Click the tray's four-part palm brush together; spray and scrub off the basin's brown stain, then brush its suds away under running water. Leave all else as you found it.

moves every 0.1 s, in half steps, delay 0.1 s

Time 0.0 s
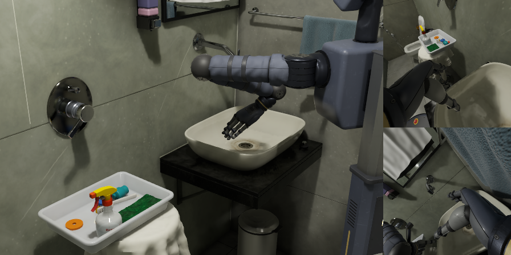C522 R614626718408512464463495593096t515488623i521606624m504606625r487607622l472604602e706676667 L542672670472589536579500562096t515512623i521394624m504394625r487393622l472396602e509602645

hold
B500500503
B500500512
B500500525
L499500498 B500500538
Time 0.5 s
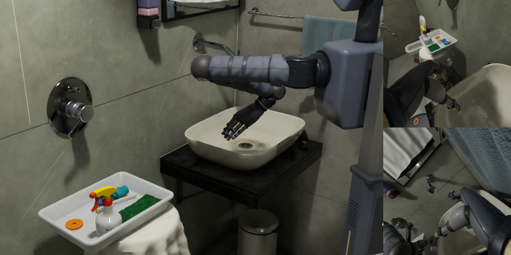C522 R612626717408512462461495592096t515488623i521606624m504606625r487607622l472604602e706676668 L541672668471589535577500564096t515512623i521394624m504394625r487393622l472396602e509602643

R496500498 L498500497 B500500549
B500500558
B500500566
B500500572
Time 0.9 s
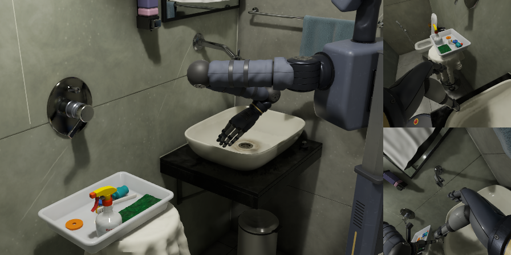C522 R596626711415513448447495585096t515488623i521606624m504606625r487607622l472604602e697676676 L534672651466589530566500575096t515512623i521394624m504394625r487393622l472396602e506602624

L499500498 B500500576
R499500498 B500500577
B500500577
B500500574
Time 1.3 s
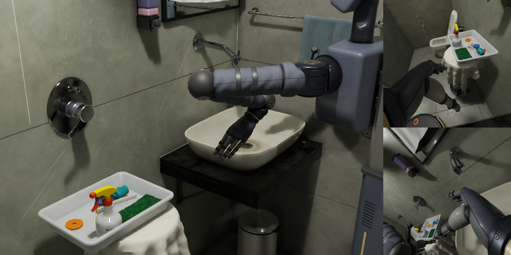C522 R578626699427513432432495573096t515488623i521606624m504606625r487607622l472604602e682676686 L528672628461589523550500586096t515512623i521394624m504394625r487393622l472396602e507602592

B500500570
B500500564
B500500556
L501500502 B500500546
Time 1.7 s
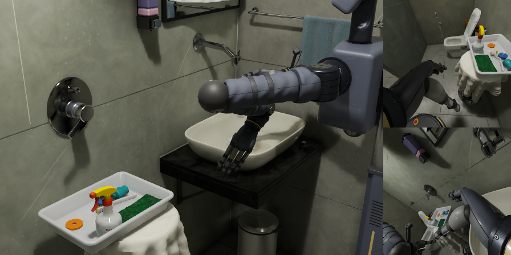C522 R559626681445513417417495555096t515488623i521606624m504606625r487607622l472604602e666676692 L528672600456589513529500596096t515512623i521394624m504394625r487393622l472396602e515602563

B500500535
R502500503 B500500523
B500500510
R502500503 L501498504
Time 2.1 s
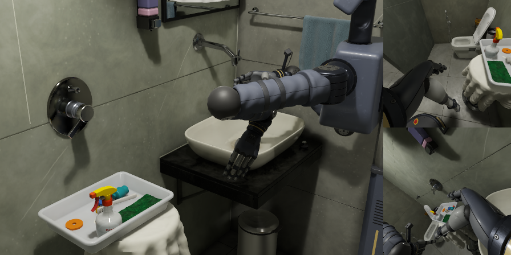C522 R554626673453513413412495547096t515488623i521606624m504606625r487607622l472604602e657676694 L530672590455589509520500598096t515512623i521394624m504394625r487393622l472396602e521602549

hold
hold
hold
hold
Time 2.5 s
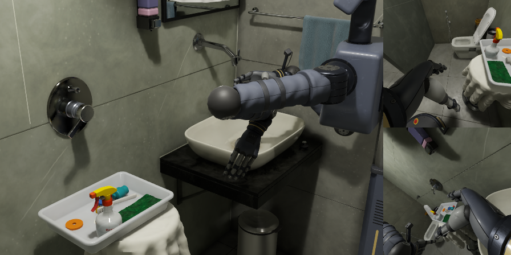C522 R554626673453512413412495547096t515488623i521606624m504606625r487607622l472604602e657676694 L530672590455589509520500598096t515512623i521394624m504394625r487393622l472396602e521602550

R500498500 L500498500
R500486500e500488500 L500486500e500488500
R500470500e500470500 L500470500e500470500
R502456499e500458500 L500458500e500458500
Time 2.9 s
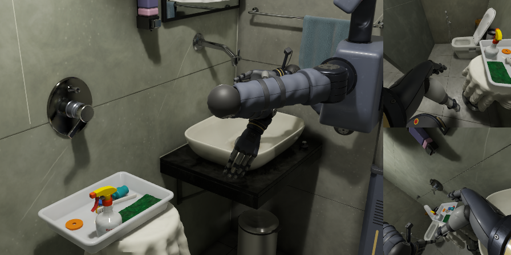C522 R554624673453513413412495547096t515488623i521606624m504606625r487607622l472604602e657675694 L530669590455589509520500598096t515512623i521394624m504394625r487393622l472396602e521601550

R502448499e495456504 L502448499e500454497
R500450500e495458504 L502450499e500454497
R498456501e498458501 L500456500e500458500
R500458500e500458500 L501458502e500458500
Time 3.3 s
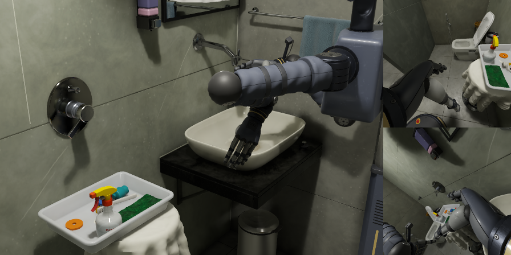C522 R554614673453513413412495547096t515488623i521606624m504606625r487607622l472604602e656666695 L530660590455589509520500598096t515512623i521394624m504394625r487393622l472396602e521591549

R500458500e502458499 L500460500e500458500
R500462500e503458498 L500462500e500460503
R500472500e511460495 L500470500e498464504
R500486500e509478496
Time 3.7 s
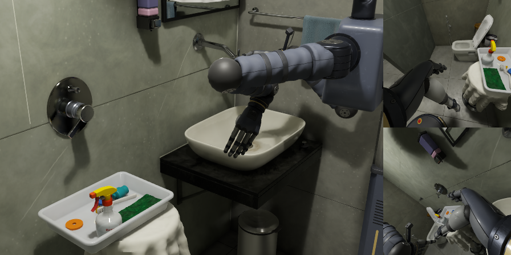C522 R554605673453513413412495547096t515488623i521606624m504606625r487607622l472604602e656657695 L530650590455589509520500598096t515512623i521394624m504394625r487393622l472396602e521582549

hold
L500500500
hold
hold
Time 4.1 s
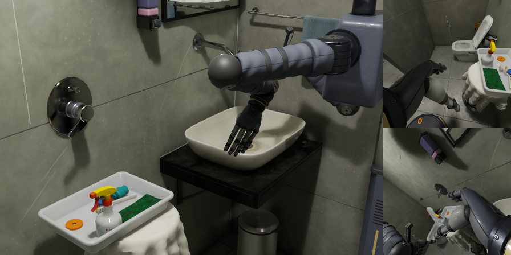C522 R554604673453513413412495547096t515488623i521606624m504606625r487607622l472604602e657654694 L530650590455589509520500598096t515512623i521394624m504394625r487393622l472396602e521580550

hold
B500500505
B500500514
R500500500 B500500526
R500500497 B500500536
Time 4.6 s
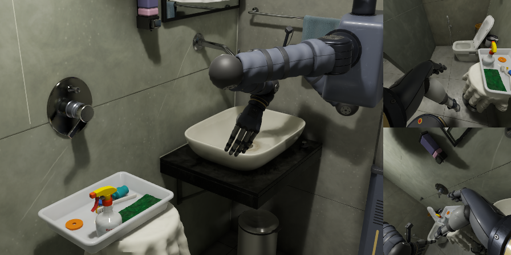C522 R553604672454512412411495545096t515488623i521606624m504606625r487607622l472604602e656654695 L531649589455589508518500598096t515512623i521394624m504394625r487393622l472396602e522580548

L500500497 B500500545
L500500497 B500500554
R499500498 B500500562
B500500568
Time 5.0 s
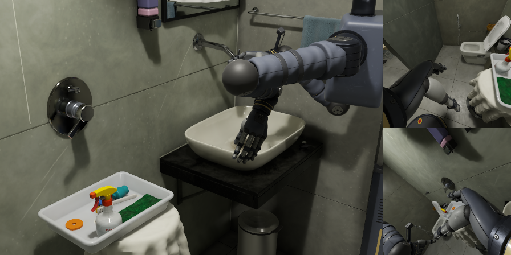C522 R546604659466513407406495533096t515488623i521606624m504606625r487607622l472604602e646654695 L535649574454589502505500600096t515512623i521394624m504394625r487393622l472396602e532580532

L500500497 B500500573
B500500576
B501500582
R502498499 B501500583
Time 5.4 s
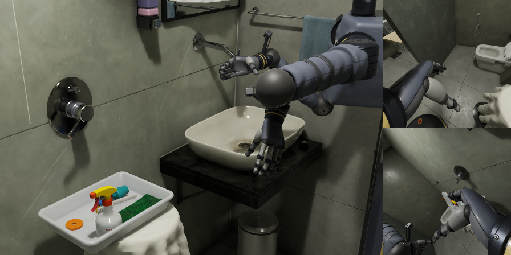C522 R540604640484513402401495516096t515488623i521606624m504606625r487607622l472604602e629654694 L544650554455589494487500599096t515512623i521394624m504394625r487393622l472396602e552580510

L500500500 B501500581
B500500577
R501500502 B499500573
L501498502 B499500568
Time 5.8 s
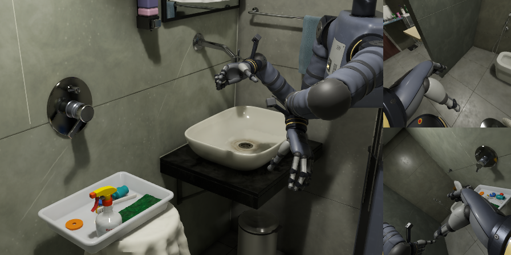C522 R536604611511513401401495489096t515488623i521606624m504606625r487607622l472604602e609654687 L564650529458589482461500592096t515512623i521394624m504394625r487393622l472396602e580580491

B500500561
B500500553
B500500544
B500500535
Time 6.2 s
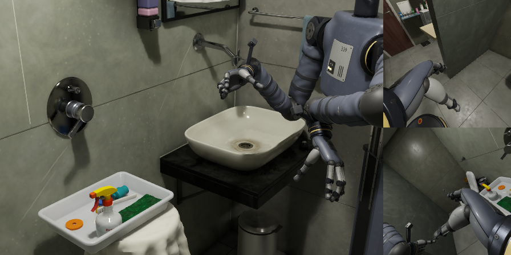C522 R539604591529513405405495470096t515488623i521606624m504606625r487607622l472604602e596654679 L581649516462589475444500583096t515512623i521394624m504394625r487393622l472396602e604580481

L500500503 B500500525
R501498504 B500500515
L497500502 B502500505
B511500500
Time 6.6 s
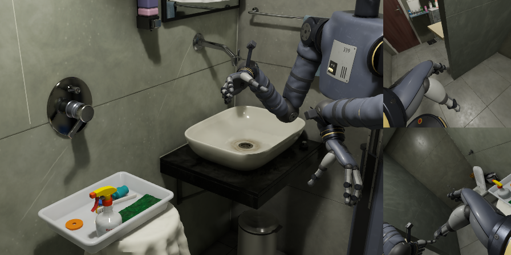C522 R541604582537513408407495462096t515488623i521606624m504606625r487607622l472604602e591654675 L590649511464589472438500578096t515512623i521394624m504394625r487393622l472396602e615580478

B525500499
R492504499 B539500500
B550500500
L492502496 B557500500
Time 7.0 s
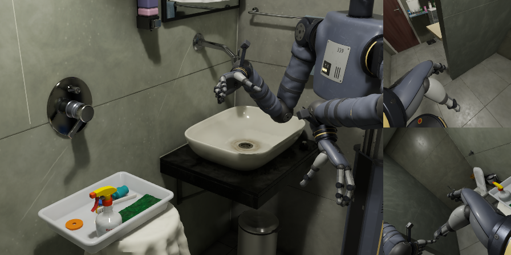C522 R536603581537513408407494463096t515488623i521606624m504606625r487607622l472604602e582654673 L584649509464589471438500578096t515512623i521394624m504394625r487393622l472396602e605580475

B559500500
B557500500
B551500500
B542500501
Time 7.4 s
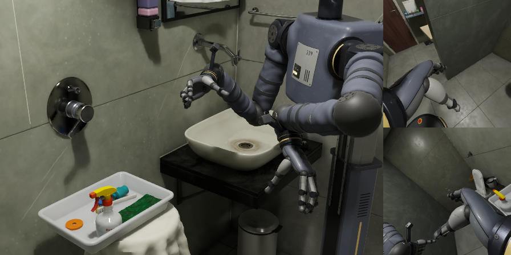C522 R508604572537513408407495463096t515488623i521606624m504606625r487607622l472604602e558654665 L556649501464589472438500578096t515512623i521394624m504394625r487393622l472396602e582580468

B529500501
B515500500
B503500497
B499500491
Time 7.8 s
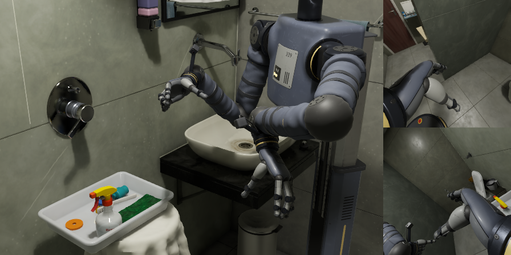C522 R494604568537513408408496462096t515488623i521606624m504606625r487607622l472604602e545654661 L542650496465589472437500578096t515512623i521394624m504394625r487393622l472396602e569580464

B499500482
B500500473
L491502501 B500500465
B500500458
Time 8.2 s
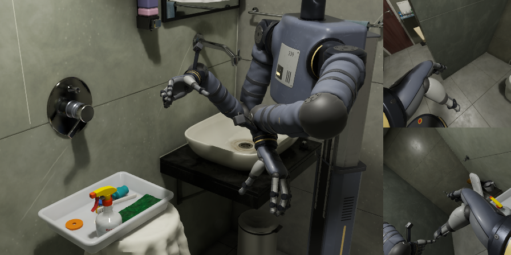C522 R495604573532513406406495467096t515488623i521606624m504606625r487607622l472604602e549654664 L540649499463589473441500581096t515512623i521394624m504394625r487393622l472396602e563580465

R502498503 B500500451
R504498505 B500500445
B500500439
B500500434
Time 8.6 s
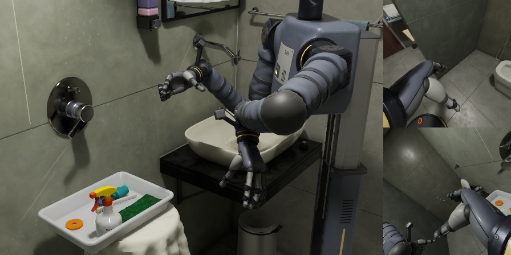C522 R492604586521513403402495478096t515488623i521606624m504606625r487607622l472604602e558654670 L527649508460589478451500587096t515512623i521394624m504394625r487393622l472396602e544580472

B500500429
L498500501 B500500425
B500500421
B500500419
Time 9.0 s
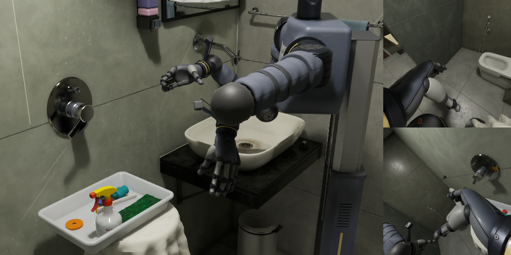C522 R491604608501513401400495499096t515488623i521606624m504606625r487607622l472604602e574654677 L510649524456589486470500595096t515512623i521394624m504394625r487393622l472396602e518580487

B500500418
B500500417
B500500416
B500500417
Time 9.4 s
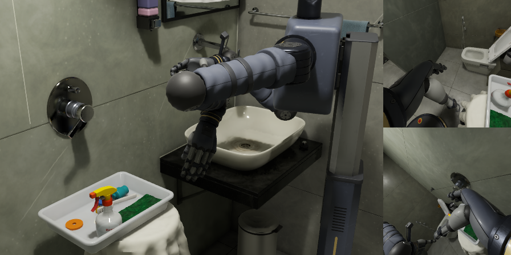C522 R497604638474513404404495526096t515488623i521606624m504606625r487607622l472604602e594654681 L492649552454589499497500600096t515512623i521394624m504394625r487393622l472396602e493580510

B500500420
B500500423
B500500426
B500500430
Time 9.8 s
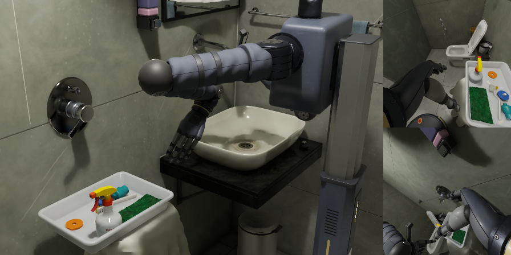C522 R510604661451513414413495549096t515488623i521606624m504606625r487607622l472604602e614654680 L484649579455589510522500598096t515512623i521394624m504394625r487393622l472396602e474580538

B500500435
L502500499 B500500441
B500500447
B500500454
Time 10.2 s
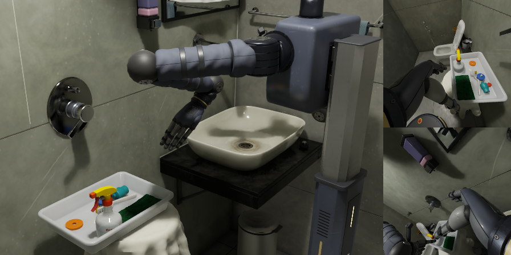C522 R522604676437513424423495563096t515488623i521606624m504606625r487607622l472604602e629654676 L482649600458589518539500592096t515512623i521394624m504394625r487393622l472396602e465580564

B500500461
R499500498 L499500498 B500500469
B500500476
B500500485
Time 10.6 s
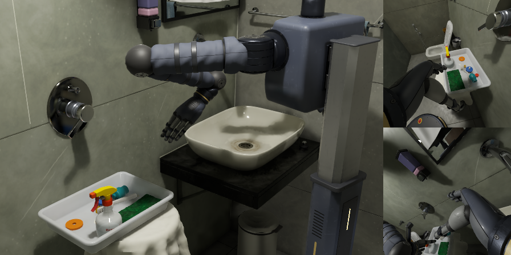C522 R533604685427513433432495573096t515488623i521606624m504606625r487607622l472604602e638654671 L483649615461589523551500586096t515512623i521394624m504394625r487393622l472396602e461580581

R498500497 L500500497 B500500493
hold
R499498498
hold
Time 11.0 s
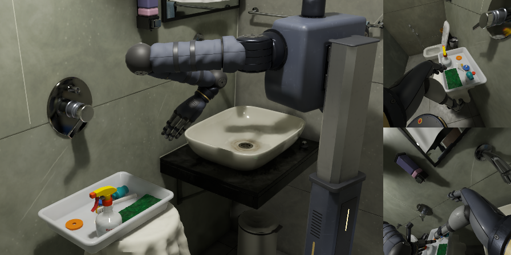C522 R536604688424512436435495576096t515488623i521606624m504606625r487607622l472604602e640654670 L484649619462589525554500584096t515512623i521394624m504394625r487393622l472396602e461580585

R501500502
hold
hold
hold
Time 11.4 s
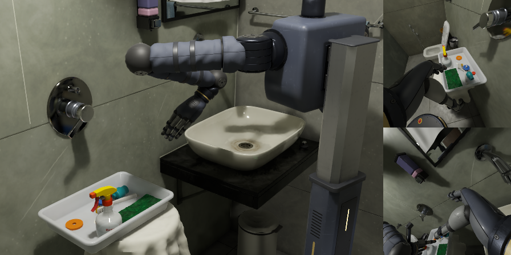C522 R536604688424513436435495576096t515488623i521606624m504606625r487607622l472604602e640654670 L484649619462589525554500584096t515512623i521394624m504394625r487393622l472396602e461580584

hold
Li499500500m500513500r500505501
Li496500500m500539491r500528499l501515506
Li495500500m501555468r501559478l505546502
Li496500500m502544454r502557452l507562477
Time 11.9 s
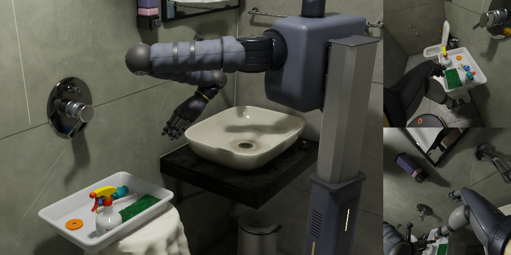C522 R536604688425513436435495576096t515488623i521606624m504606625r487607622l472604602e640654670 L484649619462589525554500584093t515512623i519394624m504413624r487404623l472400604e461580584

Lm502520462r503531449l505544453
Lm501505481l502515461
Lr500500490l500500480
hold
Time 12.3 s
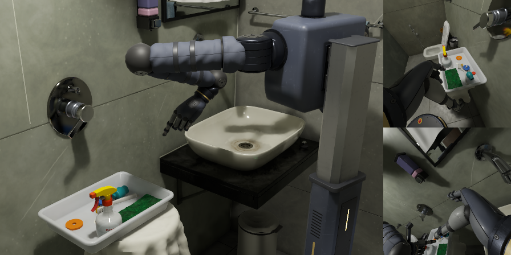C522 R536604688425513436435495576096t515488623i521606624m504606625r487607622l472604602e640654670 L484649619462589525554500584072t515512623i516395624m506456575r490460568l478461564e461580584

R499510506502500499500 L501502504500494497500r500500499l501500498
R496538518506504495500 L506508515501482487500l501500499e501484519
R492574530511506492500 L510518530500468476500e502480526
R491610539515508487500 L512524543500454466500
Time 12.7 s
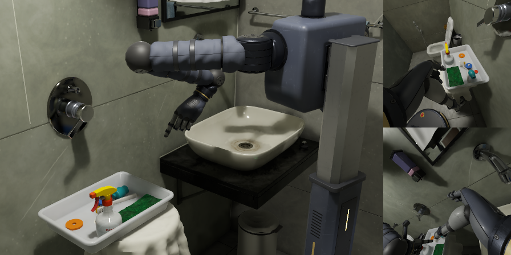C522 R535610690424516437436494577096t515488623i521606624m504606625r487607622l472604602e641654670 L485651621465591522546497589072t515512623i516395624m506456575r490460567l479461560e461579586

R494634539518508484500 L515528551501444460500
R501642532520508483500 L517530550501440457500
R508644521519506481500 L517530550501440457500
R516644515519506479500 L518530549503442456500
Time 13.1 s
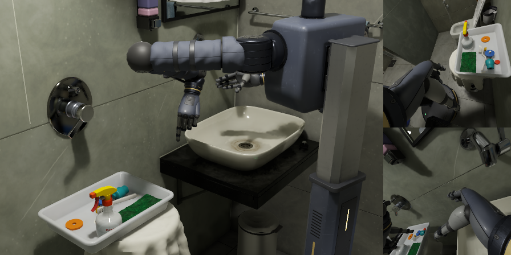C522 R534635697423531444439491579096t515488623i521606624m504606625r487607622l472604602e649654666 L488657630483598512509489599072t515512623i516395624m506456575r490460566l479461560e461580589

R523644508518504477500e528494477 L520528547507442458500
R530642500518502477500e528494477 L520524545509440461500
R536640491518500477500e529494482 L523520542510440463500
R543638484517498475500e528494484 L527518540514440465500
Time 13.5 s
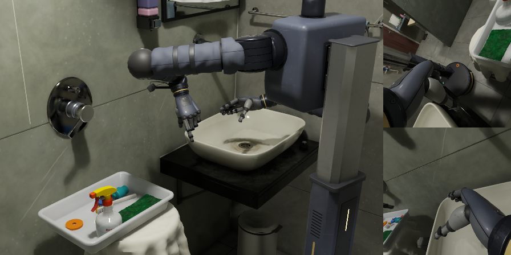C522 R540671699429552452439490579096t515488623i521606624m504606625r487607622l472604602e656653662 L494663642511598516456490589072t515512623i516395624m506457575r490460566l479461560e462585589

R545616490521496475500e523494488 L528514539518438467500
R541564515533494474500 L531512536520438470500
R533510542546492474500 L536508536522438472500
R528466569556494474500 L540504535523436474500
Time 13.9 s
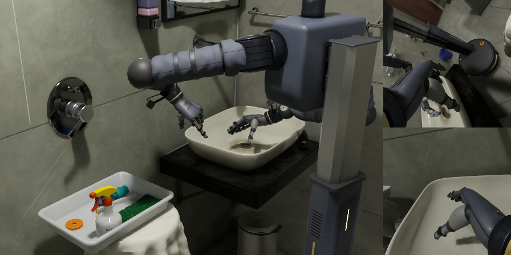C522 R548691699441570460435487575096t515488623i521606624m504606625r487607622l472604602e661652661 L499665651521592533423494564072t515512623i516395624m506457575r490460566l479461560e462590582

R524440584560498474500 L539502533522434476500
R525422588563500474500 L534502530522436476500
R526418583558502478500 L526502526520436476500
R522426568550504483500 L515502521514436475500
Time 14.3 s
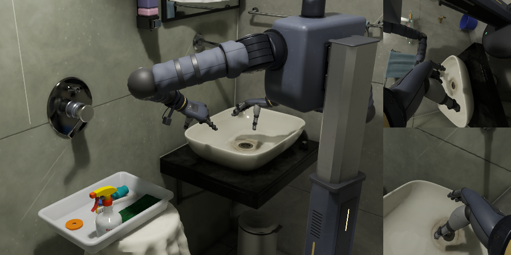C522 R555681717457590495429470564096t515488623i521606624m504606625r487607622l472604602e662651665 L507666660515581556402504520072t515512623i516395624m506456575r490460566l479461560e464595570

R517440550539504489500 L506502515509436471500
R511458532524504492500 L495504511506438468500
R506476518515502497500 L484506505504440468500
R502490506 L470506500497440465500
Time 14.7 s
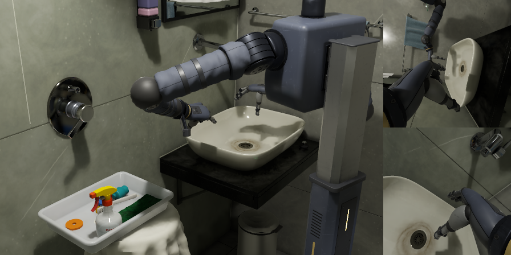C522 R559667731466591524427458555096t515488623i521606624m504606625r487607622l472604602e661650667 L506666665500575566409528468072t515512623i516395624m506457575r490460566l479461560e467599560

L459506495493440463500
L449506490491442460500
L439506485488444457500
L431508481488444457500
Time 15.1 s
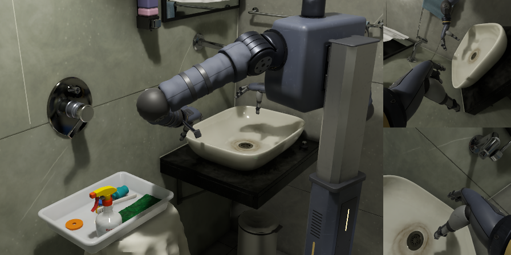C522 R559667731466590526427457554096t515488623i521606624m504606625r487607622l472604602e661650668 L496668663494580560443546432072t515512623i516395624m506456575r490460566l479461560e472604550

R500500500 L428510476488444459500
L426512470489442461500
L426514463489442464500t500499500i500501500
L424518454489442468500
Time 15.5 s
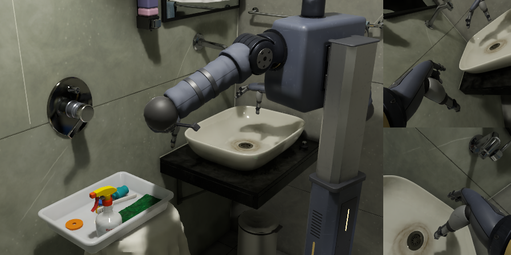C522 R559667731466590525427457554096t515488623i521606624m504606625r487607622l472604602e661650668 L480671656497586550492550414072t515512623i516395624m506457575r490460566l479461560e478607541

L423520445490440473500t500497501i500502501
L420522434491438477500
L417524427490436480500t500496501i500504501e552524460
L417526420490436483500i499503501e550524466
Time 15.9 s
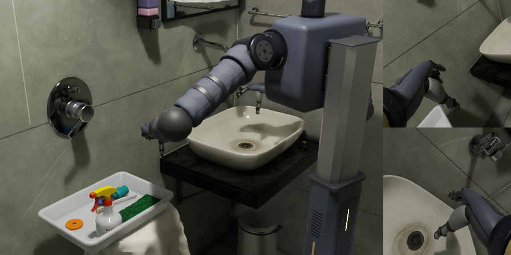C522 R559667731466590525427457554096t515488623i521606624m504606625r487607622l472604602e661650668 L463675643495591542540540418068t515509624i516397625m506457575r490460566l479461560e488611531

L417526417489436485500t500496500i499504500e548526475
L416528415488436487500t500495501i500506501m500500499r500500499l500500499e543530484
L414528416488438487500t500499500i500501500
L416528415488438487500t500494501i500505501
